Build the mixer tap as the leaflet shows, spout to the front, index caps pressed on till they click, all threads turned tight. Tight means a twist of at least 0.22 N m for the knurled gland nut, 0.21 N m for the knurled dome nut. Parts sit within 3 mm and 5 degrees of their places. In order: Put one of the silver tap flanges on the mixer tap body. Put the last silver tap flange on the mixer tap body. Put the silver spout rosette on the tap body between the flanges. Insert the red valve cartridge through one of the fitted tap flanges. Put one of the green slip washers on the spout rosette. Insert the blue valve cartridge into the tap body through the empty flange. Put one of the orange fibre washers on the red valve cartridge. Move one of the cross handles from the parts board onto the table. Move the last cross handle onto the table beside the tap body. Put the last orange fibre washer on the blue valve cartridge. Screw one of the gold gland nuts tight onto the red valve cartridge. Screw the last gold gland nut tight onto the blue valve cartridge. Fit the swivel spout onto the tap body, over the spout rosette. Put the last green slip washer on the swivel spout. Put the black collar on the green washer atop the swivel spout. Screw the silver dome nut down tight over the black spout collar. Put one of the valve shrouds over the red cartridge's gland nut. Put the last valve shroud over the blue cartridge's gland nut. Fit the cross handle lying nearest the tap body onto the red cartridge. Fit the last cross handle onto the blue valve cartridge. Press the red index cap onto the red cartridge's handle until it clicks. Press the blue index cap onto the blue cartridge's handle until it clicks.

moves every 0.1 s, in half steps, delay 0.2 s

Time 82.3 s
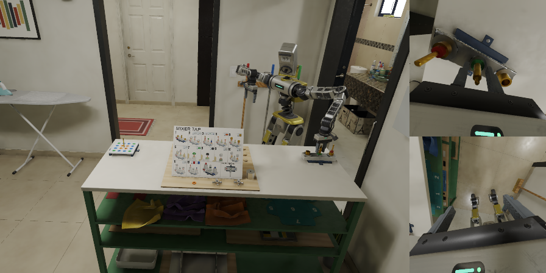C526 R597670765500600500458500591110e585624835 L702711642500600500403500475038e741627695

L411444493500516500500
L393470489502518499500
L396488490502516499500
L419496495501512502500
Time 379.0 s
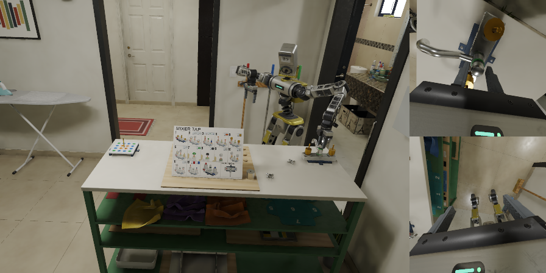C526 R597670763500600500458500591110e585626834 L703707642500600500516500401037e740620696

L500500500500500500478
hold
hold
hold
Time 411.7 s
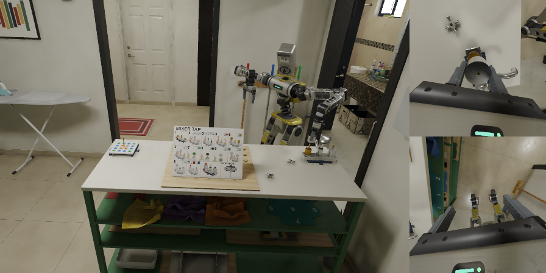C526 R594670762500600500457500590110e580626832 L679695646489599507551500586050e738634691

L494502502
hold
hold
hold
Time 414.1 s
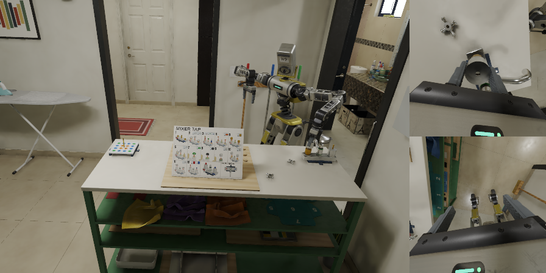C526 R594670762500600500457500590110e580626832 L682701643489599507554500584050e738635691

L475484516
L473496517
L483500510
L495500504
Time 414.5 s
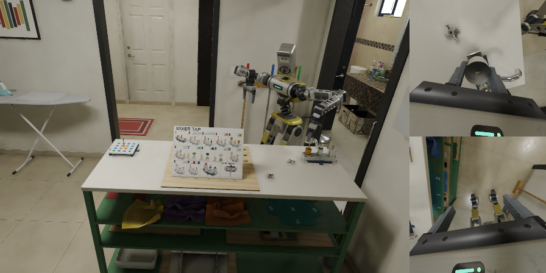C526 R594670762500600500457500590110e580626832 L678695646489599507554500584050e737635690

hold
L500500500
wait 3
L516504491
L530510480
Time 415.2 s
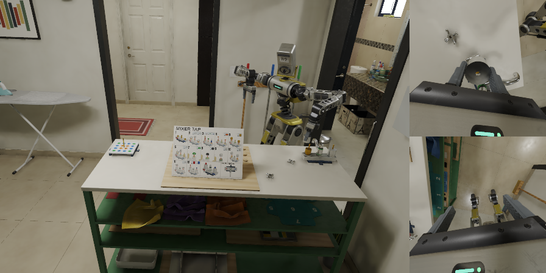C526 R594670762500600500457500590110e580626832 L677695647489599507554500584050e737635690

L530524480
L518538487
L508544494
L502542499
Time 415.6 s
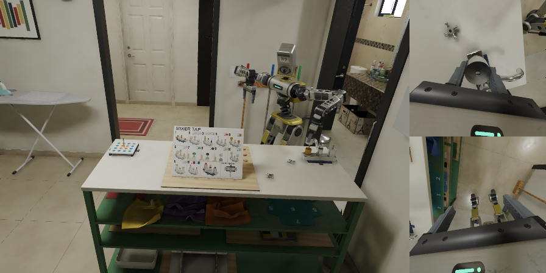C526 R594670762500600500457500590110e580626832 L682699643489599507554500584050e737635691

L500532500
L500522500
L500510500
hold
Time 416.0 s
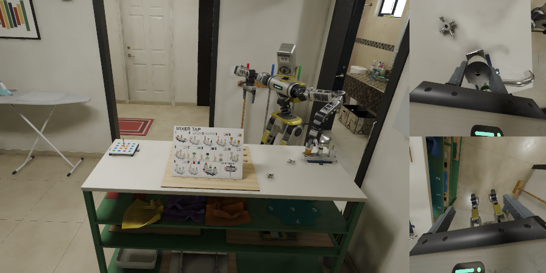C526 R594670762500600500457500590110e580626832 L682707643489599507554500584050e737636690

hold
L500518500
L500536500
L500540500
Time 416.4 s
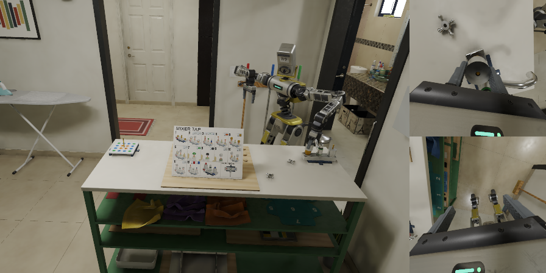C526 R594670762500600500457500590110e580626832 L682708643489599507554500584050e736636690

L500534500
L500520500
hold
hold
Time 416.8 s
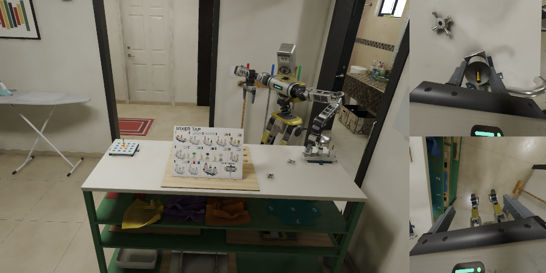C526 R594670762500600500457500590110e580626832 L682717643489599507554500584050e735638688

L500500500500500500510
L500500500500500500509
hold
hold
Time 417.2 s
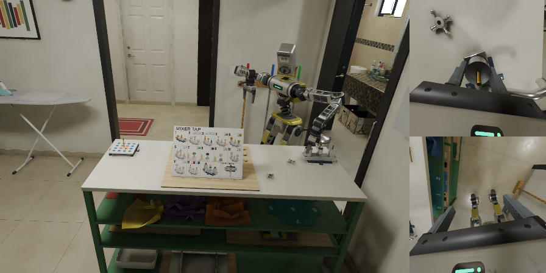C526 R594670762500600500457500590110e580626832 L682717643489599507554500584059e735638688

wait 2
L500480500500500500509
L500458500
L497432500
L488422494500496500500
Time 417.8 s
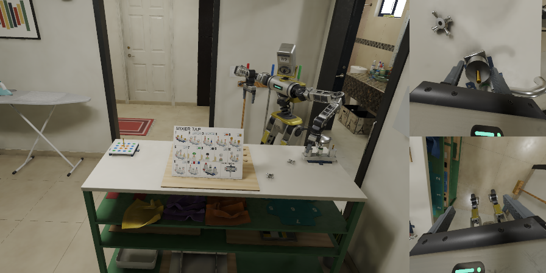C526 R594670761500600500457500590110e580626832 L682712643489599507554500584068e736637689

L457448482499472496500
L426488467496444491500
L409518460496430488500
L406530460498428487500
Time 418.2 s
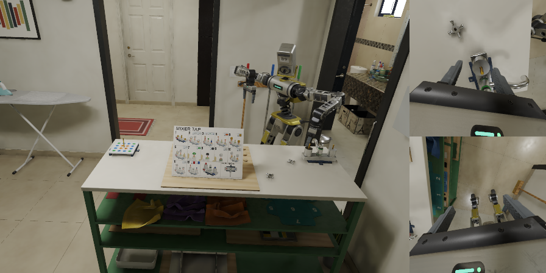C526 R594670762500600500457500590110e580626832 L671702638492600502529500596068e731641686

L414534464499434488500
L426536470500444490500
L454536481498466494500
L481534491
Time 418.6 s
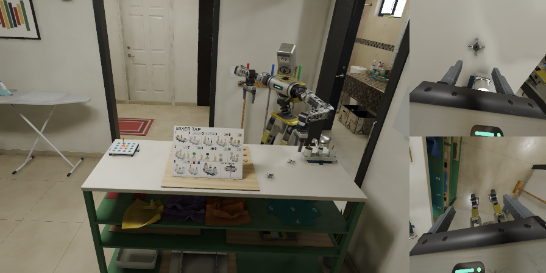C526 R594670761500600500457500590110e580626832 L654710631500600501484499599068e709660679

L498522497
L499508498500500500500
hold
hold
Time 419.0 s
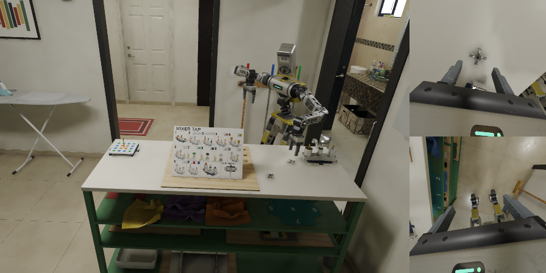C526 R594670762500600500457500590110e580626832 L653713630500600500482500598068e705663679

hold
L500520500500504500500
L500544500500508500500
L500566500e500512503
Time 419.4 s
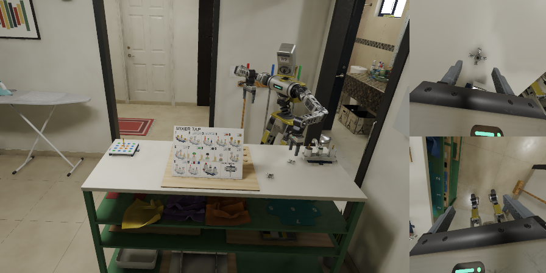C526 R594670762500600500457500590110e580626832 L653716630500600500484500599068e705663679

L500576500500504500500
L500564500
L500546500
L500524500
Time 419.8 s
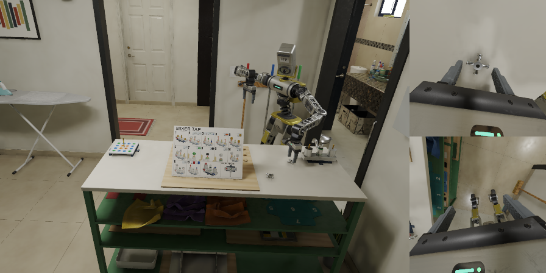C526 R594670762500600500457500590110e580626832 L653730630500600500486500599068e704667680

hold
hold
hold
hold
L500500500500500500481
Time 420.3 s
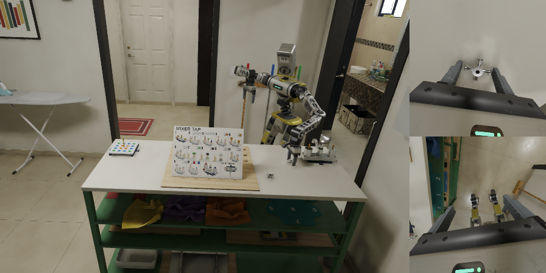C526 R594670762500600500457500590110e580626832 L653732630500600500486500599068e704668680

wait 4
L500500500500500500492
hold
hold
L500478500
L500450500
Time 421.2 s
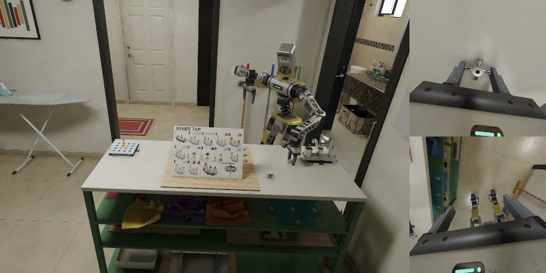C526 R594670762500600500457500590110e580626832 L653732630500600500486500599055e704668680

L500418500
L500398500
L503384500
L511384502
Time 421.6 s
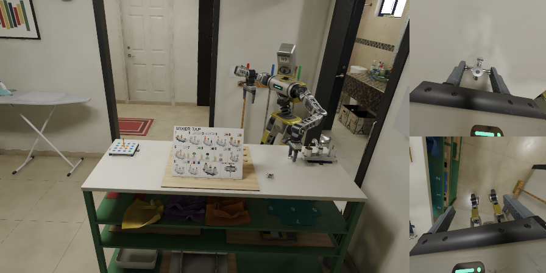C526 R594670762500600500457500590110e580626832 L653716630500600500486500599055e706663679

L546408506500502500500
L585442512500506500500
L613472516500508500500
L622492517501510502500
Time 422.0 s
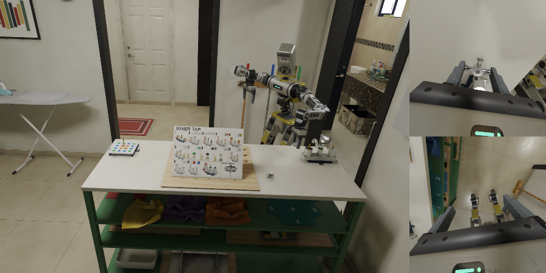C526 R593670762500600500457500590110e580626832 L659698631500600499487501599055e715655680

L623500519503510500500e598412550
L623500519502508499500
L623500516500508500500
L623500516500508500500
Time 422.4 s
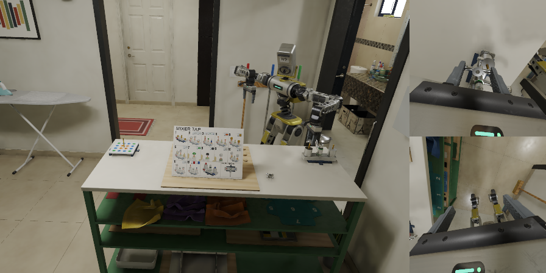C526 R594670762500600500457500590110e580626832 L686696635500600500495500600055e736637690

L616504517500506500500
L602510514500506500500
L574514510502506499500
L546516506
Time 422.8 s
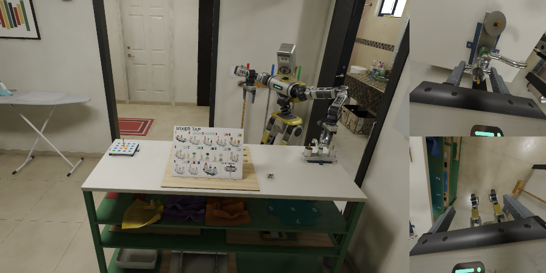C526 R594670762500600500457500590110e580626832 L714697639499600500501500600055e748628701

L521512502
L507504500499500498500
hold
hold
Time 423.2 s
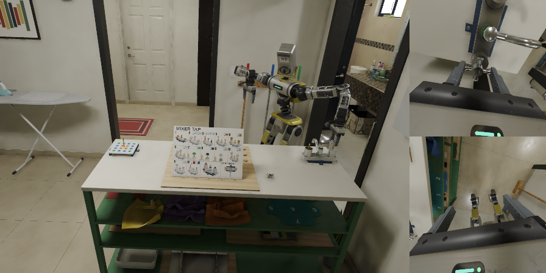C526 R594670762500600500457500590110e580626832 L721700639500600500502500600055e749627703

hold
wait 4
L497500500
hold
hold
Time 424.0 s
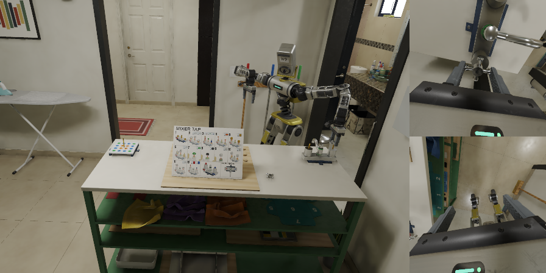C526 R594670762500600500457500590110e580626832 L720699639500600500502500600055e749627703

hold
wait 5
L510504510
L517512517
L512516513
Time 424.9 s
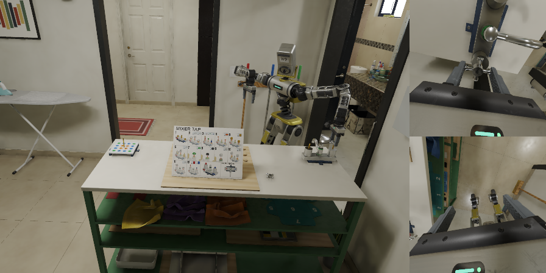C526 R594670761500600500457500590110e580626832 L721700640501600500502500600055e750627704

L505514504
L501510502
hold
hold
